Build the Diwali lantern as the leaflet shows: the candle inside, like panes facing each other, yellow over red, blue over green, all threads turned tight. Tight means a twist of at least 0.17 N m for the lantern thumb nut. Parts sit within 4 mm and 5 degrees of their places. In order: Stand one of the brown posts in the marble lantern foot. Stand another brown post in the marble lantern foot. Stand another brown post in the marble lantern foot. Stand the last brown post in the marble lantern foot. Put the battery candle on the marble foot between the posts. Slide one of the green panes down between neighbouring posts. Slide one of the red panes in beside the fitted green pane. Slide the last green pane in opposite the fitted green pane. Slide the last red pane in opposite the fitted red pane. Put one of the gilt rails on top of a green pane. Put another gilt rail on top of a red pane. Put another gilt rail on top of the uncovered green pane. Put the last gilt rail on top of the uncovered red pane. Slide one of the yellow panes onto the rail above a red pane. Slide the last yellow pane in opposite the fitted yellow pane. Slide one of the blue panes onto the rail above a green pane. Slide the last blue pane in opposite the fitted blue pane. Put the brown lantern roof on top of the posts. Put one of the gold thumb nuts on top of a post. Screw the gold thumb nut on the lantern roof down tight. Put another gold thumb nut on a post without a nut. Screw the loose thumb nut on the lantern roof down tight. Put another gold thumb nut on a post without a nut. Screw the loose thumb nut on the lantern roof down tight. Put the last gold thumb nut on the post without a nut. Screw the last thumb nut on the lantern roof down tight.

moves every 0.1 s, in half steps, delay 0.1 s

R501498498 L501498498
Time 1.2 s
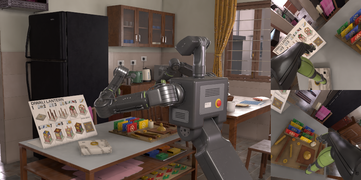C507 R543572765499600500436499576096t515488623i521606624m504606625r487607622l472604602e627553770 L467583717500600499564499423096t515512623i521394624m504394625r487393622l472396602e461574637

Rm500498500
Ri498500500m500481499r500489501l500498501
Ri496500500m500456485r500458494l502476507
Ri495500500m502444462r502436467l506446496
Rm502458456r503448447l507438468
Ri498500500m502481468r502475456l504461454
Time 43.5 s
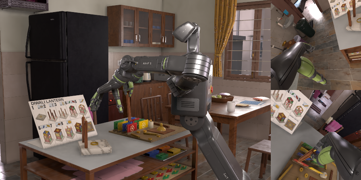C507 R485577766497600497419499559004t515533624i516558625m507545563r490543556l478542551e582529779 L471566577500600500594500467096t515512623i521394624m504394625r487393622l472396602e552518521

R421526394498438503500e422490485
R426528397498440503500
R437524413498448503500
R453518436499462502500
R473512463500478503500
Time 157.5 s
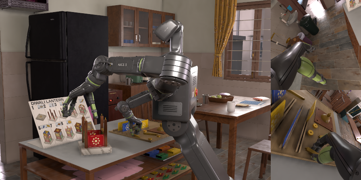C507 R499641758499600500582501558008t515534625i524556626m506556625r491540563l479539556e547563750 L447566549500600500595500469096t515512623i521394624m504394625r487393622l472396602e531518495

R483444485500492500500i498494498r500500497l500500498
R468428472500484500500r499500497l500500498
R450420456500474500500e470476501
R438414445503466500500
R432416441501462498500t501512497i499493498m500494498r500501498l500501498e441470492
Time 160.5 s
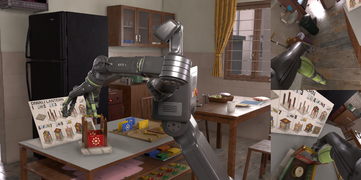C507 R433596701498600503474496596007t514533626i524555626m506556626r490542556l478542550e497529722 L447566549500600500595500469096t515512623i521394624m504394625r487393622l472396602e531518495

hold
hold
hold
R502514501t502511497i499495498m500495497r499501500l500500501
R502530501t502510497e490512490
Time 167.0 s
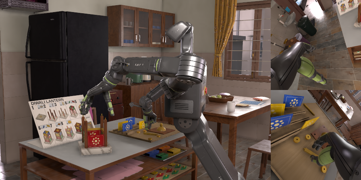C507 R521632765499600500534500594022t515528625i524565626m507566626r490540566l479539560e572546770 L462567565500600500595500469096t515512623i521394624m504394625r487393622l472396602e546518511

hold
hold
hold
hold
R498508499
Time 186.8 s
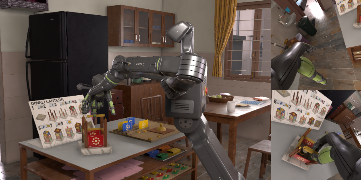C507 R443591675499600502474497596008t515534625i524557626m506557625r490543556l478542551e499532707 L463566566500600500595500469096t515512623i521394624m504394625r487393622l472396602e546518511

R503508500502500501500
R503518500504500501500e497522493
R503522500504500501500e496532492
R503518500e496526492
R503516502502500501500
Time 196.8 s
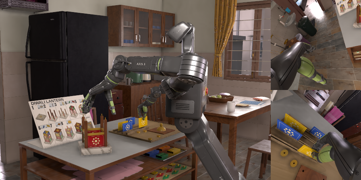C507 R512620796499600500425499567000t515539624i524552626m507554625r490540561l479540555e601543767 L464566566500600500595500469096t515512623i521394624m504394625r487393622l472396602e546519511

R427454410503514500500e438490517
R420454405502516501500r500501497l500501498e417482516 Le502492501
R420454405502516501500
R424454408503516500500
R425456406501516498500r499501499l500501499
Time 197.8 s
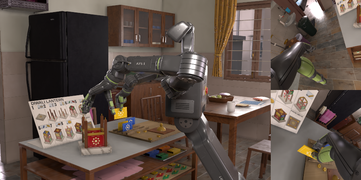C507 R473596747498600504447496585000t515539624i524552626m507554625r490542557l478542552e550534766 L463566566500600500595500469096t515512623i521394624m504394625r487393622l472396602e546517511

R426454407502514501500e390478430 Le498506499
R426454407502514501500e395476419
R426454407502516501500
R428452408502516501500
R428456411502514501500
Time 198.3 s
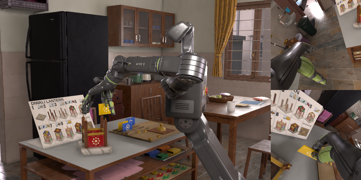C507 R452584721499600505461495592000t515539624i524552626m507554625r490542556l478542551e520527746 L463566566500600500595500469096t515512623i521394624m504394625r487393622l472396602e546518511

R432460416502514501500e433486392
R449478434502512501500
R471506462
R489520487500502503500
R500512500
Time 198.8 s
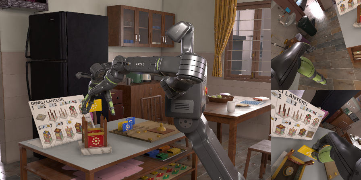C507 R436577702500600507471493596000t515539624i524552626m507554625r490542556l478542551e505526722 L463566566500600500595500469096t515512623i521394624m504394625r487393622l472396602e547518511

hold
hold
R502498501
hold
hold
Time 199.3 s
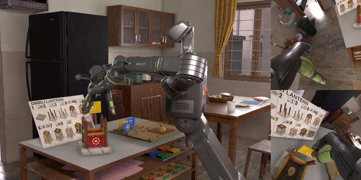C507 R436579701499600507472493596000t515539624i524552626m507554625r490542556l478542551e504527721 L463566566500600500595500469096t515512623i521394624m504394625r487393622l472396602e547518511

R505498504
hold
hold
hold
R503498502496508502500
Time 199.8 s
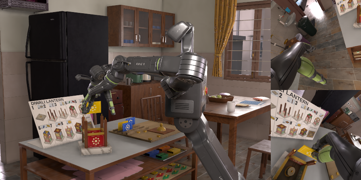C507 R436579702499600507472493596000t515539624i524552626m507554625r490542556l478542551e504527722 L463566566500600500595500469096t515512623i521394624m504394625r487393622l472396602e547518511

R503500502493514503500
R503508502493510503500
R504516501496504502500
R503520502
R502518501
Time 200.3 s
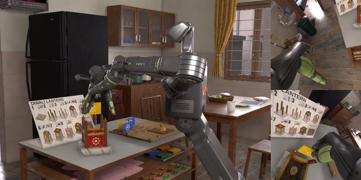C507 R436581702497600503479497598000t515539624i524552626m507554625r490542556l478542551e504529722 L463566566500600500595500469096t515512623i521394624m504394625r487393622l472396602e547518511

R502514501
R504512501
R504506501
hold
hold
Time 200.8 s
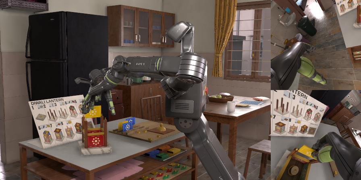C507 R436586702497600503479497598000t515539624i524552626m507554625r490542556l478542551e504531722 L463566566500600500595500469096t515512623i521394624m504394625r487393622l472396602e547518511

Rt502509497m499497499r500501500
hold
hold
hold
R502516501t502508498m500497499
R503536500t502507498i499495498r500500501l501499501
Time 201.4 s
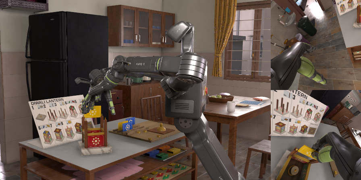C507 R436585702497600503479497598000t515539624i524552626m506554625r490543556l478542551e504531722 L463566566500600500595500469096t515512623i521394624m504394625r487393622l472396602e547518511

R503546500t502506498e496520495
R503546502i499496499m500498499r500499502l501499502e495520494
R503542502e495522494
R504536501t501506498r500499502
R502526501l500499501
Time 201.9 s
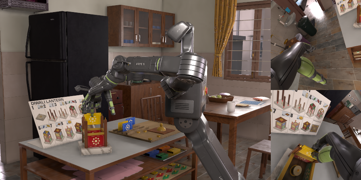C507 R436597702498600503479497598000t516539624i524552626m506554626r490542558l479541553e503537722 L463566566500600500595500469096t515512623i521394624m504394625r487393622l472396602e547518511

R502516501
Rr500500501
Rl500500501
hold
hold
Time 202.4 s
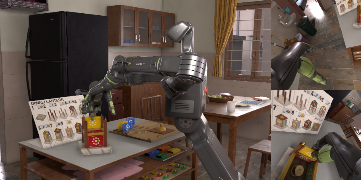C507 R436602701497600503479497598000t515539624i524552626m506554625r490542560l478540554e503540721 L463566566500600500595500469096t515512623i521394624m504394625r487393622l472396602e547518511

Rt501503499i499498499m500499499
Rt499500500i500499500m500499500l500500499
Rt500498500i500502500m500502500
Rt500496500i500504500m500505500
Rt500492500i500513500m500509500r500499501l500500501
Ri500512500m500507500r500500502
Rt500496500i500507499r500500503l500500502
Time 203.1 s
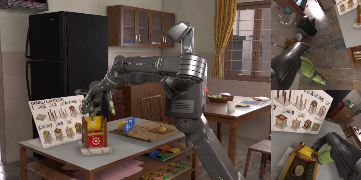C507 R436601701497600503479497598013t515532625i524560626m506561625r490541560l478540554e503540721 L463566566500600500595500469096t515512623i521394624m504394625r487393622l472396602e547518511

Ri500501499r500501503
Rt500501500r500500502l500500502
Ri500499500r500500502
Rl501500502
hold
R504484501r500499501
R504462501l500500501
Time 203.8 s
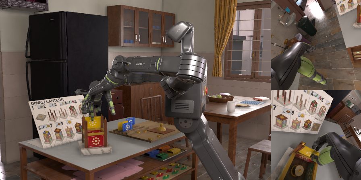C507 R436601701497600503479497598017t515531625i524563625m506563625r490542565l478540558e503539721 L463566566500600500595500469096t515512623i521394624m504394625r487393622l472396602e547518511

R512454521500496500500r500499501
R529466553500490500500l500499501
R544488586498484499500e550478588
R555512609498478499500
R561526621498474499500l500500501
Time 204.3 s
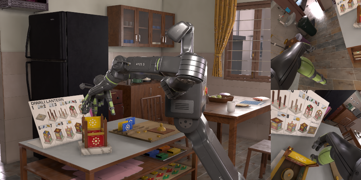C507 R441594711497600503472497596017t515531625i524563625m506563625r490540566l478539559e509534733 L463566566500600500595500469096t515512623i521394624m504394625r487393622l472396602e547518511

R561532621498474499500
R562532619498476499500e598508586
R563532617498476499500e602506574
R562530619498474499500e609508564 Le498502499
R562532619498474499500e610512553
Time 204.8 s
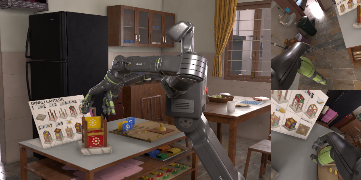C507 R457602744497600501450498587017t515531625i524563625m506563625r490540566l478539560e536536759 L463566566500600500595500469096t515512623i521394624m504394625r487393622l472396602e547517511

R562530619500476500500e608512541
R561528621500476500500
R559530617498476499500
R557532613498476499500
R543534588500482500500
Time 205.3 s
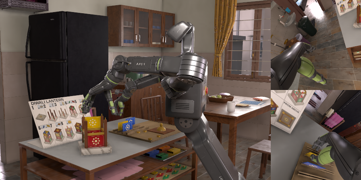C507 R473611777499600500431499572017t515531625i524563625m506563625r490540566l478539560e563539770 L463566566500600500595500469096t515512623i521394624m504394625r487393622l472396602e546518511

R525540548500490500500
R510532517
R503514502
R501500498502500501500
hold
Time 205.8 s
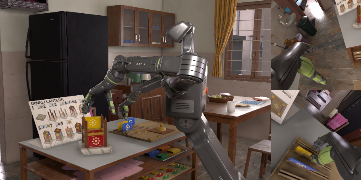C507 R479619790499600499425500566017t515531625i524563625m506563625r490540566l478539560e569542770 L463566566500600500595500469096t515512623i521394624m504394625r487393622l472396602e546518511

hold
R502510501
R500522500
R500526500e488502499
R500526500
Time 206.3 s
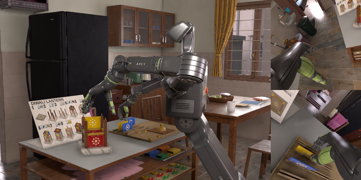C507 R479622790499600500425499566017t515531625i524563625m506563625r490540566l478539560e569543770 L464566566500600500595500469096t515512623i521394624m504394625r487393622l472396602e546518511

R500524500
R501522498
R503512500
hold
hold
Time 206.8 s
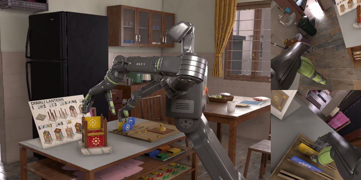C507 R479628790499600500425499566017t515531625i524563625m506563625r490540566l478539560e566545770 L463566566500600500595500469096t515512623i521394624m504394625r487393622l472396602e546518511

Rt500506500i500495500m500495500
hold
Ri500495500m500495500
Rt500505500i500495500m500495500
Rt500505500i500495500m500495500
Rt500505500i500495500m500494500
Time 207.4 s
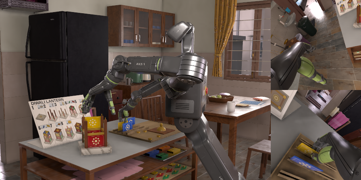C507 R479628790499600500425499566005t515537625i524557625m506557626r490540566l478539560e566545770 L463566566500600500595500469096t515512623i521394624m504394625r487393622l472396602e546518511

R500494500t500503500m500499500
R502480501t500506498i499498499m500498498r500500499l501500499
R503458500t501510496i498497498m499496497r500500497l501500497
R501432498500498500500
R498414489500492500500t501510497i499494498m499494498r500500497
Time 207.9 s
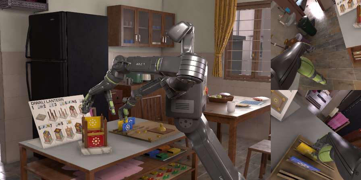C507 R479624790498600500425499566000t515540625i524554626m507554625r490540565l479539559e568543770 L463566566500600500595500469096t515512623i521394624m504394625r487393622l472396602e546518511

R489410457499474502500r500500497l501500498
R479412423499452502500m500495498l501500498e520476500
R473420404499438502500r500500497l500500498e506476499
R469430399499434502500i499495499r500500497l500500498e496482499
R469438396499432502500e484484498
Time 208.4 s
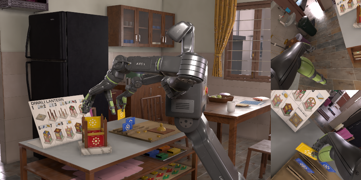C507 R475601776497600500408498539000t515540625i524554625m506554626r491540560l479539555e574537771 L464566566500600500595500469096t515512623i521394624m504394625r487393622l472396602e546518511

R469440396499432502500r499501498l500501498e472484497
R467444395498432503500e459484495
R469450393498432503500e453484493
R469454396498432503500r500501499l500501498
R469458396499432502500
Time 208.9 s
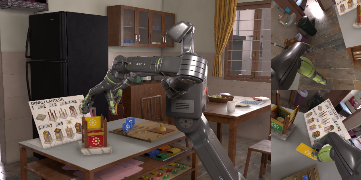C507 R467586747496600498403496476000t515540625i524553626m506554625r490541558l478541553e566533770 L463566566500600500595500469096t515512623i521394624m504394625r487393622l472396602e546518511

R469464396499432502500
R469468396498432503500r500501499
R469474396498434503500e409498466
R471478397499434502500e407498458
R471480397499432502500e401500446
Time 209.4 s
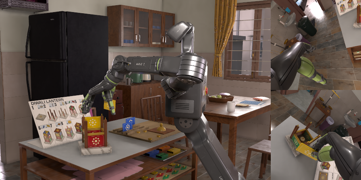C507 R458577719496600495436494423000t515540625i524553626m506554625r490542556l478541551e545532764 L463566566500600500595500469096t515512623i521394624m504394625r487393622l472396602e546518511

R471486397499432502500
R471490397499434504500
R472494398498434503500
R471498400499434502500e407504390
R472504406500438503500
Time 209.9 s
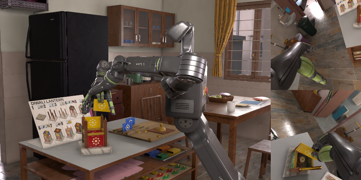C507 R450574690498600493495492400000t515540625i524553626m506554625r490542556l478541551e518534744 L463566566500600500595500469096t515512623i521394624m504394625r487393622l472396602e546518511

R482516435500458503500
R493530468499478502500
R502522494
R503506502
hold
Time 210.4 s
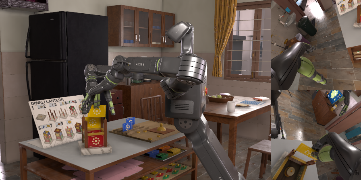C507 R445579675500600492528492404000t515540625i524553626m506554625r490542556l478541551e505537726 L463566566500600500595500469096t515512623i521394624m504394625r487393622l472396602e546519511

hold
hold
hold
R502500501504498495500
R500504500507498490500
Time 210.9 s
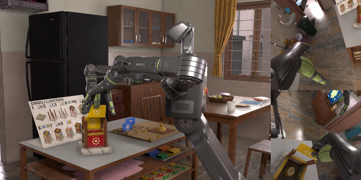C507 R445579675500600492528492404000t515540625i524553626m506554625r490542556l478541551e505537725 L463566566500600500595500469096t515512623i521394624m504394625r487393622l472396602e546519511

R501510498506500492500
R503516500504500495500
R504518501
R504516501
R503516502
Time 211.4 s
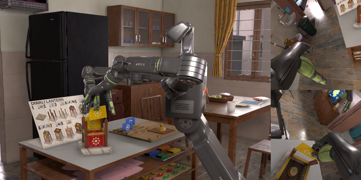C507 R445582675506600496529494404000t515540625i524553626m506554626r490542556l478541551e503538720 L463566566500600500595500469096t515512623i521394624m504394625r487393622l472396602e546519511

R503512502
R503506502
hold
hold
hold
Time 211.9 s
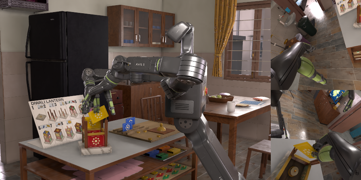C507 R445585675506600496528494404000t515540625i524553626m506554626r490542556l478541551e503540720 L463566566500600500595500469096t515512623i521394624m504394625r487393622l472396602e546519511

R504492501499500502500
R503486500499500504500t502510496i498495497m500496498r500501499
R502484501496500512500
R503486502494500518500e514490535
R505486504493500520500e521488540
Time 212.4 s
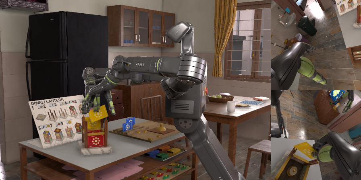C507 R445583675502600495529495404000t515540624i524554625m507554626r490543556l478541551e504539723 L463566566500600500595500469096t515512623i521394624m504394625r487393622l472396602e546519511

R503488502493502520500e520494537 Le500498500
R506492502494502518500
R503486502495500521500
R503492502493500520500
R503488502493500520500
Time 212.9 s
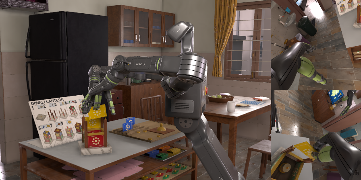C507 R445581675483598490529495404000t515540624i523554625m507554626r490543556l478541551e509537734 L463566566500600500595500469096t515512623i521394624m504394625r487393622l472396602e547518511

R503490502494500518500
R503490502495502516500
R503494502497502510500
hold
hold
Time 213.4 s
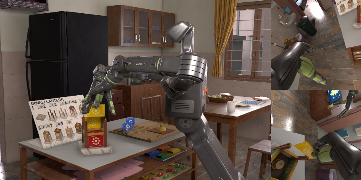C507 R444578675469594486529495404000t515540624i523554625m507554626r490543556l478541551e514538740 L463566566500600500595500469096t515512623i521394624m504394625r487393622l472396602e547518511

R503506500498498499500
R503514500500496497500
R502518501501496496500
R502518501
R502514501
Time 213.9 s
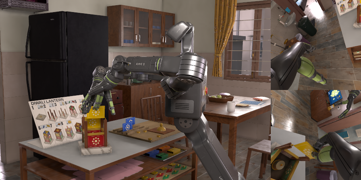C507 R444581675470594485531495405000t515540624i523554625m507554626r490543556l478541551e513540739 L463566566500600500595500469096t515512623i521394624m504394625r487393622l472396602e546518511

R503510500
R503510500
R504510501
hold
hold
